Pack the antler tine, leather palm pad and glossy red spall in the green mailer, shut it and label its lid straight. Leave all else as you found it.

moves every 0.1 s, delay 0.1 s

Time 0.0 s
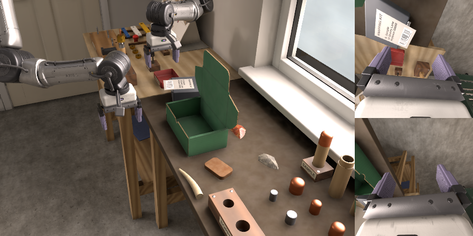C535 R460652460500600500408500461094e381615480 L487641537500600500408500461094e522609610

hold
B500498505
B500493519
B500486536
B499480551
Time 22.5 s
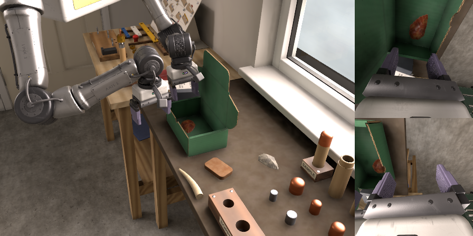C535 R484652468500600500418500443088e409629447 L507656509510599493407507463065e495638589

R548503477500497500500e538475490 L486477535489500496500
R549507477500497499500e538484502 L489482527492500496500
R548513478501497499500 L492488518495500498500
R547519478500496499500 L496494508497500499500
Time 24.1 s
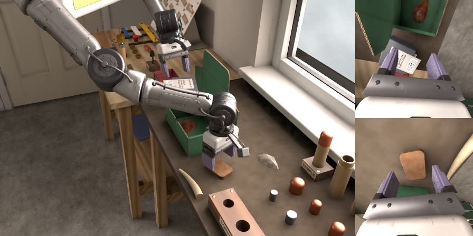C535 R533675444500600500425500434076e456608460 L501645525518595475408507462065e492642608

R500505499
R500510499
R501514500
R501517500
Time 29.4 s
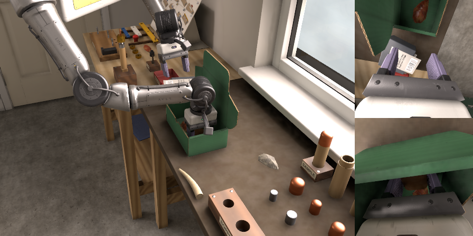C535 R520683479499600500407500463053e440628467 L501645525518595475408507462065e492642608

hold
hold
hold
hold
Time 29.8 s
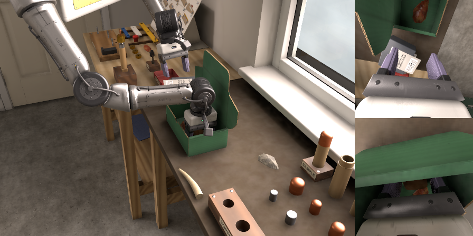C535 R520683479499600500407500463067e440628467 L501645525518595475408507462065e492642608

hold
hold
R500493499
R500485499
R501474500
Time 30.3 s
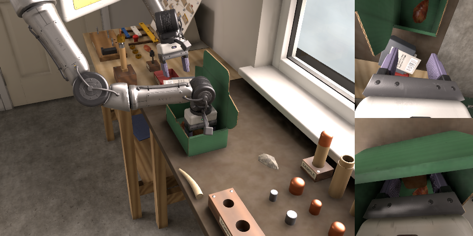C535 R520681479500600500407500463067e440628467 L501645525518595475408507462065e492642608

R500466499e501492488
R500463495
R499467488500499500479
R497478476
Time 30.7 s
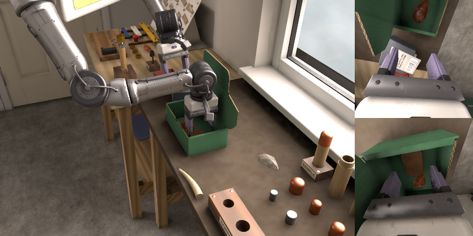C535 R520667478500600500407500463067e440625462 L501645525518595475408507462065e492642608

R495490464500499500500
R493500452500498500500
R493506446
R493508445499498500500
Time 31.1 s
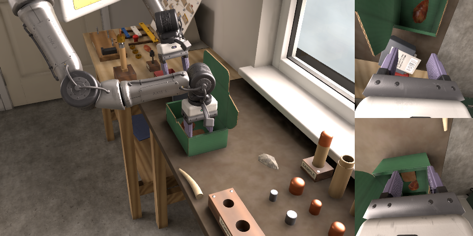C535 R518664461500600500408500461053e437622455 L501645525518595475408507462065e492642608

R493508445499497500500
R493510447
R493511452500498499500
R495514464
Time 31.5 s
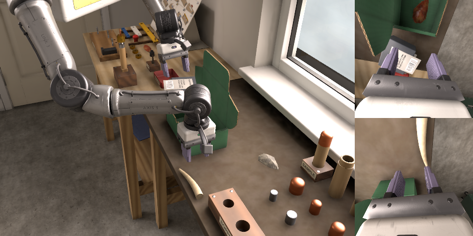C535 R515668438500600500409500458046e434617447 L501645525518595475408507462065e492642608

R497517476
R499516489
R500512497
R500507500
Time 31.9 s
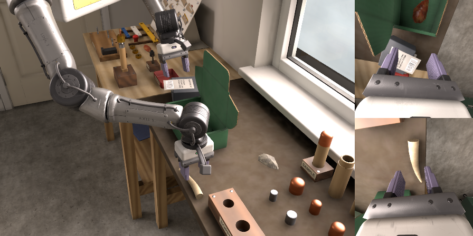C535 R514674429501600500410501457046e435616446 L501645525518595475408507462065e492642608

R500502500e500498498
hold
hold
R500504499
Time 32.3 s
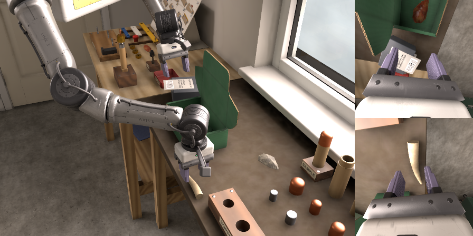C535 R514675428501600500410500457046e435616446 L501645525518595475408507462065e492642608

R500510498500500501500
R501515497
R501517498
R500515499
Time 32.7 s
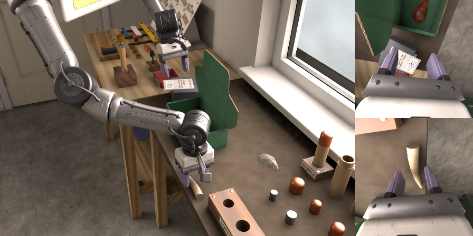C535 R514680427500600500410500457046e437616448 L501645525518595475408507462065e492642608

R500511500
R500506500
hold
hold
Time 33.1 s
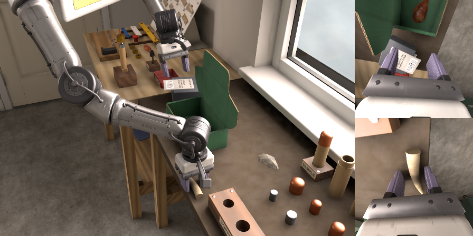C535 R514684427500600500410500457046e439616450 L501645525518595475408507462065e492642608

R500500500500500500465
hold
hold
hold
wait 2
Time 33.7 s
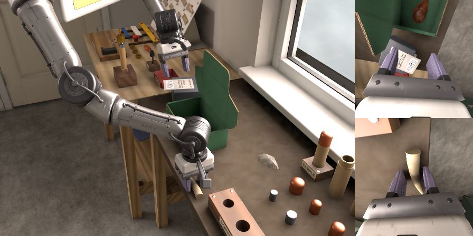C535 R514684427500600500410500457035e439616450 L501645525518595475408507462065e492642608

hold
hold
hold
hold
R500500500500500500492
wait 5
R500493500
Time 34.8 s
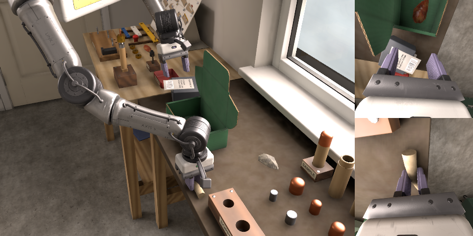C535 R514684427500600500410500457018e439616450 L501645525518595475408507462065e492642608

R500484500
R500475502500497500500
R500469505500491500500
R501470511500482500500
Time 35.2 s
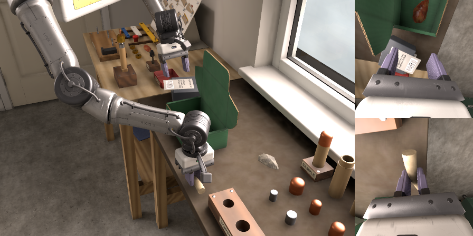C535 R514678428500600500410500456018e437616447 L501645525518595475408507462065e492642608

R501475517500473500500
R501479522500466500500
R501482524501462500500e497492491
R501483524501461501500
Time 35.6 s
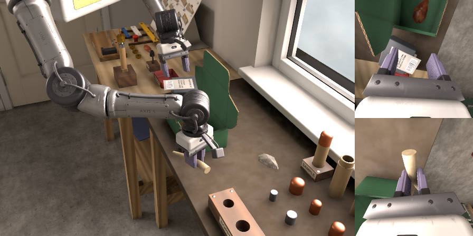C535 R515666435500600499433500426018e433614443 L501645525518595475408507462065e492642608

R501484524500460501500
R501487526500460500500
R500491527500461500500
R501494528501461500500
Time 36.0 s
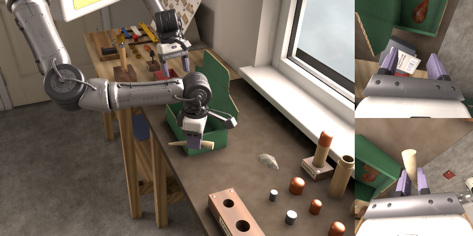C535 R515660445500600499487499401018e433611441 L501645525518595475408507462065e492642608

R502497529501460500500
R502499530500460500500
R501500530500461500500
R501500530500461500500
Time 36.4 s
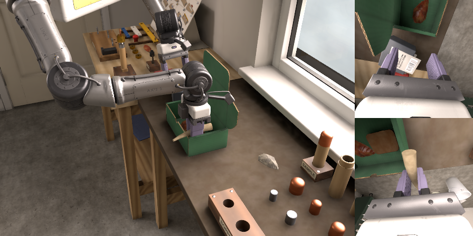C535 R515658458500600500545500411018e435610441 L501645525518595475408507462065e492642608

R501500530500460500500
R501500530500460500500
R501500530500461500500
R501500530500461500500
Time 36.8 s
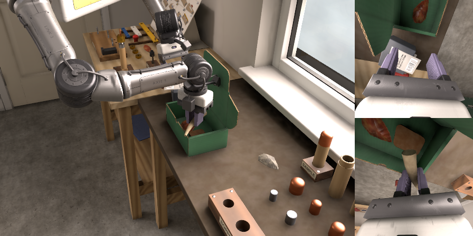C535 R516658471500600500587500452018e439609443 L501645525518595475408507462065e492642608

R502500529500461500500
R501500528500462500500
R501499527500465501500e513492505
R501499520500473501500
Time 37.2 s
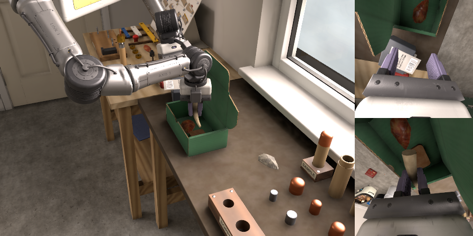C535 R516658484500600500600500508018e444607446 L501645525518595475408507462065e492642608

R501500512501483500500
R500500506501492500500
R499500502500497500500
hold
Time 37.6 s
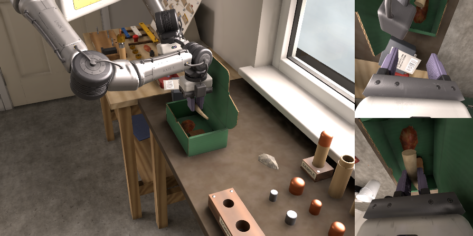C535 R516658490500600500593500536018e447605447 L501645525518595475408507462065e492642608

hold
R500506499
R500513499
R500521500
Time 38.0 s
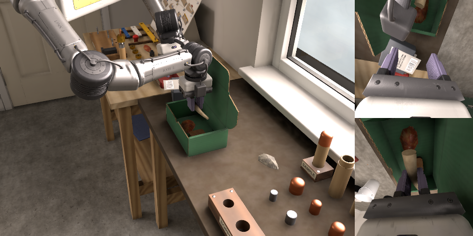C535 R516659490500600500593500536018e447605447 L501645525518595475408507462065e492642608

R501527500
R500530500
R500530501
R500524500
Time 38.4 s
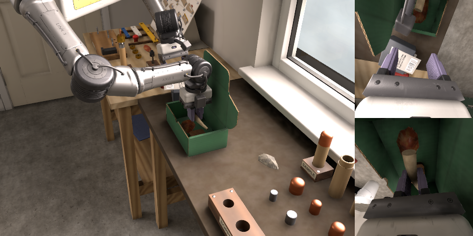C535 R516670490500600500593500536018e446610450 L501645525518595475408507462065e492642608

R500518500
R500511500
R500507500500500500514
R500503500
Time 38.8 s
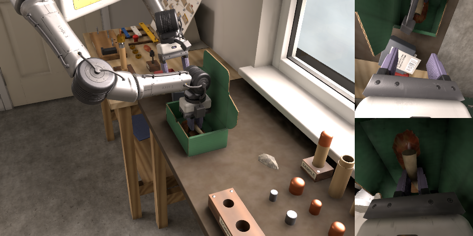C535 R516678490500600500593500536018e446613453 L501645525518595475408507462065e492642608

R500501500
hold
hold
hold
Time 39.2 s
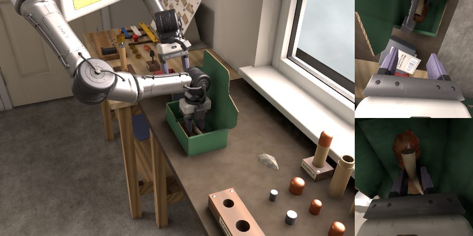C535 R516679490500600500593500536032e446613453 L501645525518595475408507462065e492642608

hold
hold
R500493500
R500485500
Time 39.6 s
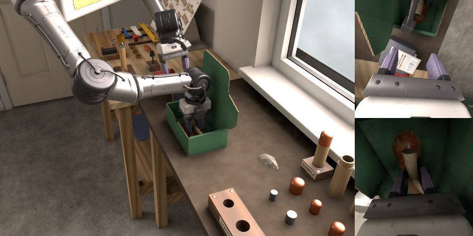C535 R516679490500600500593500536032e446613453 L501645525518595475408507462065e492642608

R500473499
R499465497
R494465489
R488470480500500500504
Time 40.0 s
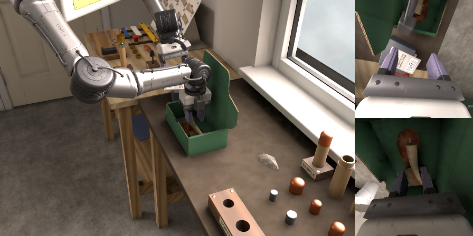C535 R516669489500600500593500536032e446609450 L501645525518595475408507462065e492642608

R482478470
R479487466
R482493471
R488496480
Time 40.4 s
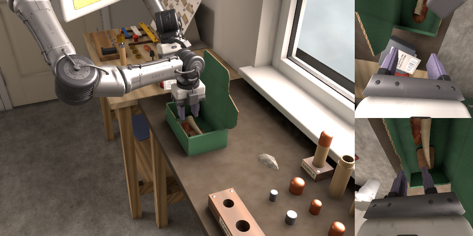C535 R509659478500600500593500536036e438605439 L501645525518595475408507462065e492642608

R494499490
hold
hold
hold
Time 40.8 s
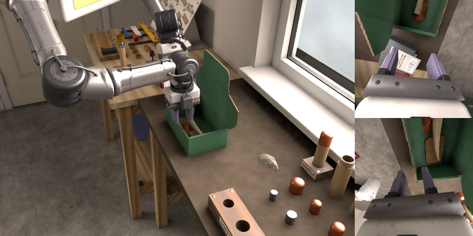C535 R506658473500600500593500536036e433603435 L501645525518595475408507462065e492642608

R500505500
R500511500
R500517500
R500520500
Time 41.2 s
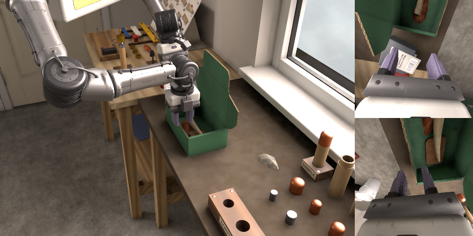C535 R506661473500600500593500536036e433604436 L501645525518595475408507462065e492642608

R500521499
R500519500
R500515500
R500510500
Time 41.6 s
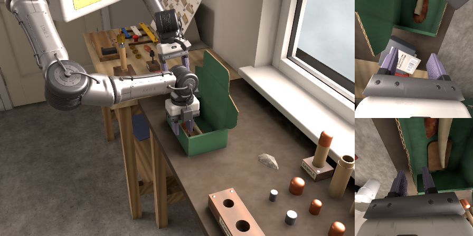C535 R506670472500600500593500536036e433608438 L501645525518595475408507462065e492642608

R500505500
hold
hold
R500500500500499500493
hold
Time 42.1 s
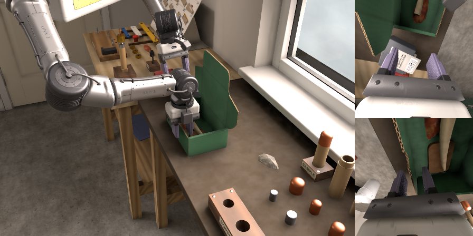C535 R506672472500600500593500536036e433609439 L501645525518595475408507462065e492642608

hold
hold
R500500500500500500493
hold
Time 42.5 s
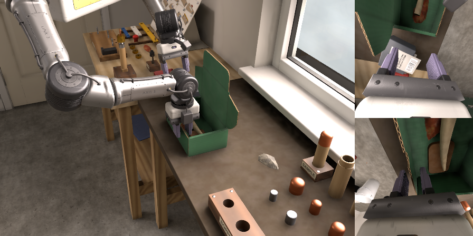C535 R506672472500600500593500537025e433609439 L501645525518595475408507462065e492642608

R500500500500500500493
hold
R500500500500500500494
hold
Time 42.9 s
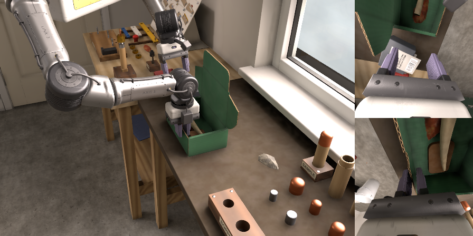C535 R506672472500600500593500537010e433609439 L501645525518595475408507462065e492642608

R500500500500500500497
hold
hold
hold
R498500500500503500497
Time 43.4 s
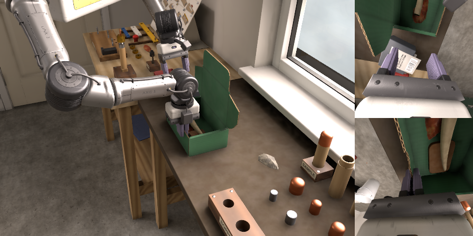C535 R506672472500600500593500537003e433609439 L501645525518595475408507462065e492642608

R496500500500507500500
R494500500500512500500
R492500501500516500504
R490500502500521500500e491503497
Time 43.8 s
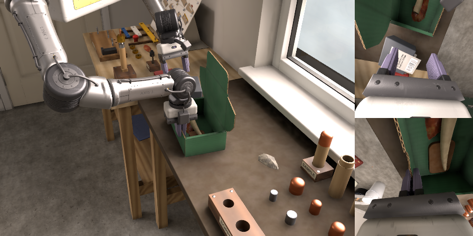C535 R504672473500600500597500525003e432610439 L501645525518595475408507462065e492642608

R490500503500524500500
R490500504500525500500
R491500505500526500500
R494500506500526500500
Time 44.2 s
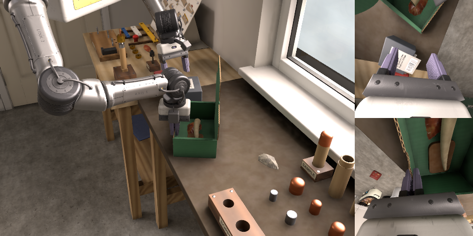C535 R499672474500600500599500489003e428612438 L501645525518595475408507462065e492642608

R495500507500526500500
R497500507500526500500
R498500508500526500500
R500500508500525500500
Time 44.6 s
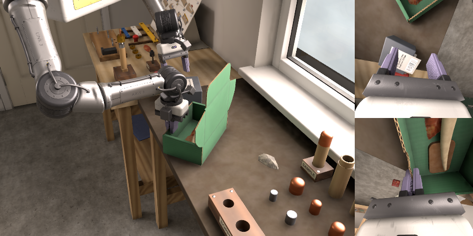C535 R498672477500600500587500451003e425616440 L501645525518595475408507462065e493642608

R502500508500525500500
R503500507500522500500
R503500506500518500500
R502500504500513500500
